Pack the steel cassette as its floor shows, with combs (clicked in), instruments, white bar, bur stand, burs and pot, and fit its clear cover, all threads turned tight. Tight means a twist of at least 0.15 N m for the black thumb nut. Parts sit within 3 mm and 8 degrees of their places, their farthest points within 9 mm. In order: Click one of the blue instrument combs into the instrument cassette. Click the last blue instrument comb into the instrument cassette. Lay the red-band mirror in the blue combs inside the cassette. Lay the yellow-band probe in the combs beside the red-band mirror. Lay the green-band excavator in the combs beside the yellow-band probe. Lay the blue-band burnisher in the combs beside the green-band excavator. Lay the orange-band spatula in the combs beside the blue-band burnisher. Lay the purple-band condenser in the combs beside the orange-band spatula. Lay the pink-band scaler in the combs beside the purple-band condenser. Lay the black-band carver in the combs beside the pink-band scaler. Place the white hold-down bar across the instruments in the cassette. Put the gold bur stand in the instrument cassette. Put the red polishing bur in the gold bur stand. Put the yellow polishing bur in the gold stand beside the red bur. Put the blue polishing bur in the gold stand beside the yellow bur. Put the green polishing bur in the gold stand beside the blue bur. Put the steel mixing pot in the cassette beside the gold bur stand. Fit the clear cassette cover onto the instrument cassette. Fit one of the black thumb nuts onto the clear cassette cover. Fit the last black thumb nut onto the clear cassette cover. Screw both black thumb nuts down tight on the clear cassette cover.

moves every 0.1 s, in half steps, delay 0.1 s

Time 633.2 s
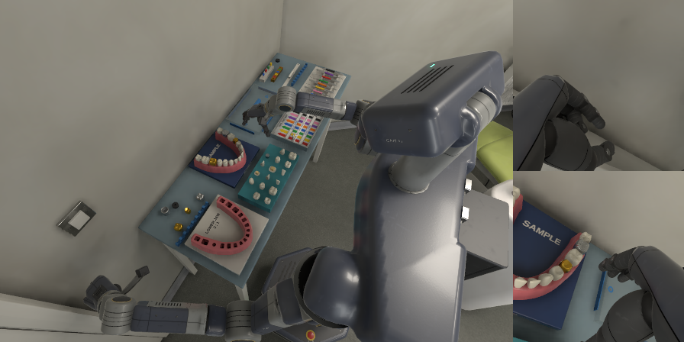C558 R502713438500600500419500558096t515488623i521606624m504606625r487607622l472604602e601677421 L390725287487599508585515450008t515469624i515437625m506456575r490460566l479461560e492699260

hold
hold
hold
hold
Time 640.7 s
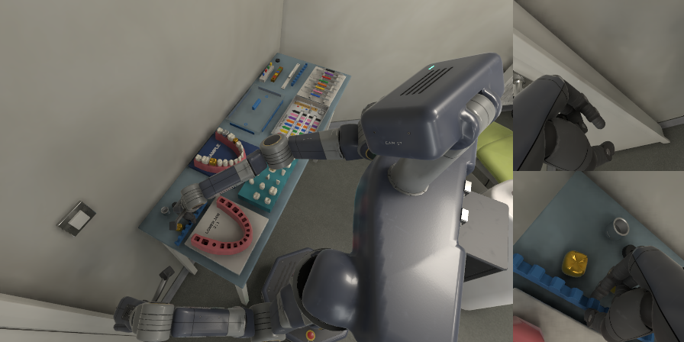C558 R437747352522597487416526548000t515536624i516558625m506544567r490540559l479539554e519674379 L420713270500600500597500476008t515469624i515437625m506456575r490460566l479461560e507707261

R503492501m500500497l500501498
Rr499501498
hold
R503496501m500501499r499501499l500501499
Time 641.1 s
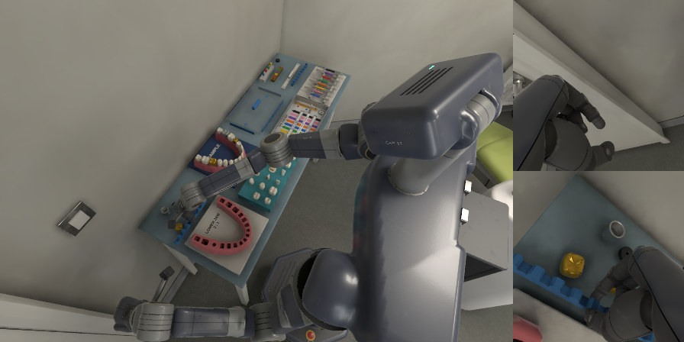C558 R437745352522597487416526548000t515536624i516558625m506544564r490541557l479540552e519673380 L420713270500600500597500476008t515469624i515437625m506456575r490460566l479461560e507707261

R504488502
R504476502
R503460501
R503444501
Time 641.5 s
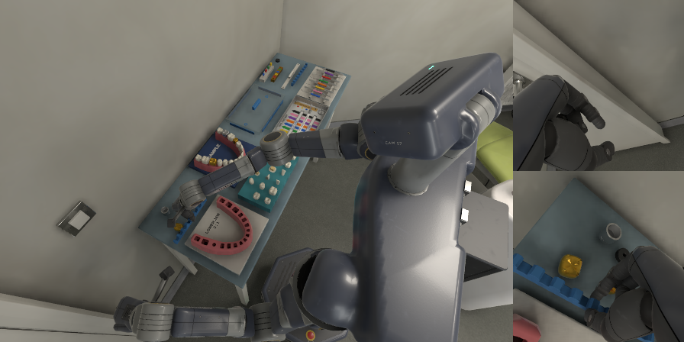C558 R438741352522597487416526548001t515536624i516558625m506545563r490542556l478541551e519673381 L420713270500600500597500476008t515469624i515437625m506456575r490460566l479461560e507707261

R505432504
R513432508
R528444524e512488543
R544460540e526500557
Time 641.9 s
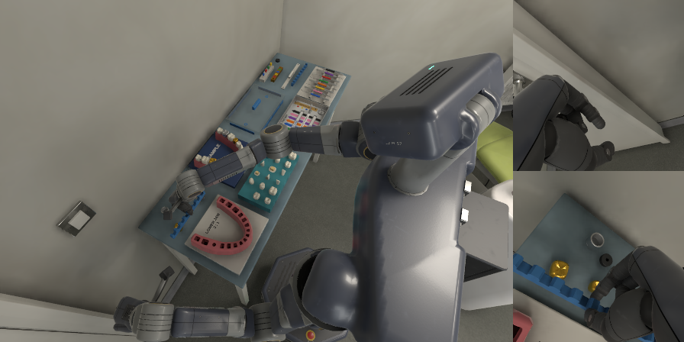C558 R439727353522597487416525548001t515536624i516558625m506545563r490542556l478541551e519670386 L420713270500600500597500476008t515469624i515437625m506456575r490460566l479461560e507707261

R562478557501500502500e544516569
R575492568e562526574
R581496573501500502500e574528571
R584498574501500502500e581528563
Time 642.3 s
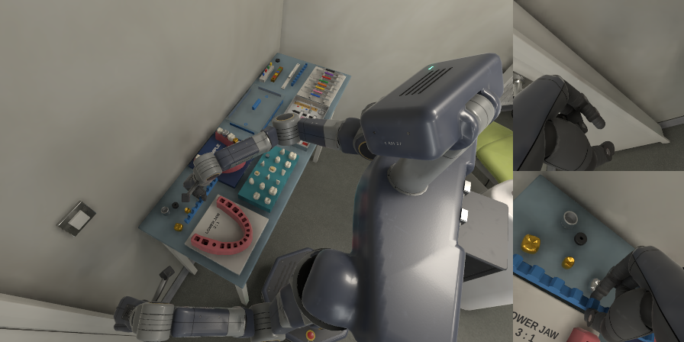C558 R453723366521597488416524549001t515536624i516558625m506545563r490542556l478541551e529673401 L420713271500600500597500476008t515469624i515437625m506456575r490460566l479461560e507707261

R584500574e586526555
R582500575503500501500e589522549
R582500575t502510497r500501500l500501500e591520542
R581500573501502502500e597518536
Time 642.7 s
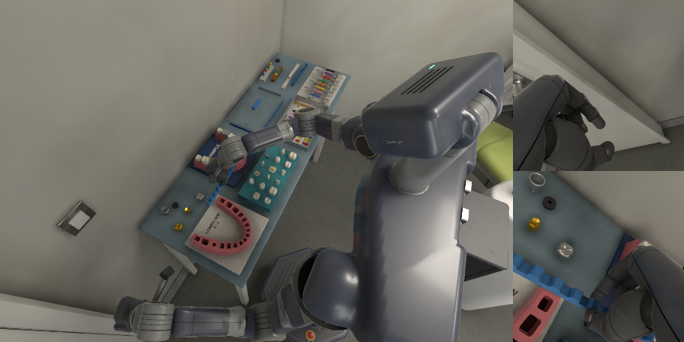C558 R470723382519598489416522549001t515536624i516558625m506545563r490542556l478541551e548678414 L420713270500600500597500476008t515469624i515437625m506456575r490460566l479461560e507707261

R581500573501502502500e601514528
R582500575501500502500e603510520
R582500575501500502500e604506512
R582498575503500501500e603502505
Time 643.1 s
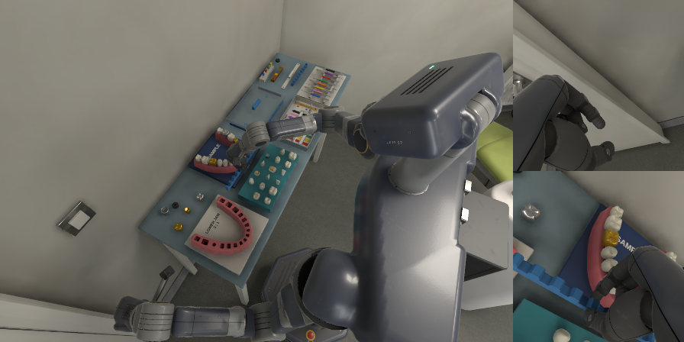C558 R488724399517598490415520550001t515536624i516558625m506545563r490543556l478542551e571682420 L420713271500600500597500476008t515469624i515437625m506456575r490460566l479461560e507707260

R583498572503500501500e603498498
R581500573501502502500e601494492
R582500575501502502500e598490484
R582500575501500502500e592488479
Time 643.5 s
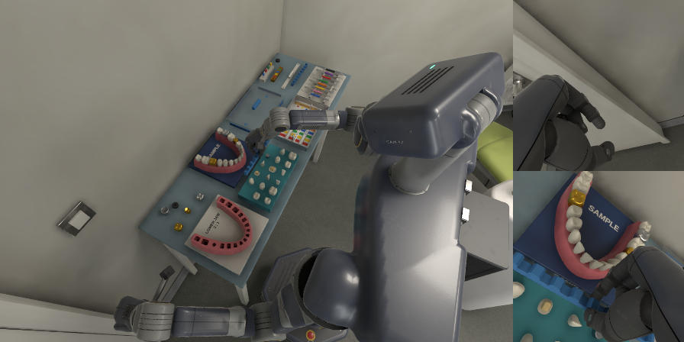C558 R506724415515598491416518551001t515536624i516558625m506545563r490543556l478542551e595682419 L420713271500600500597500476008t515469624i515437625m506456575r490460566l479461560e507707260

R581500573503500501500e586484478
R581498573503502501500e580482475
R581498573502502503500e574480470
R581498573
